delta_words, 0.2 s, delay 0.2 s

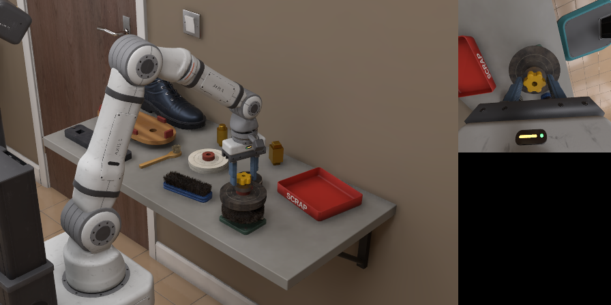R 48 1024 1716, 0 100 -1, -88 0 -48, 52. Base. Camera 1169, 0 48 88, 100 -1 0

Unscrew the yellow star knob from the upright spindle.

R left 1 up 1 cw 36
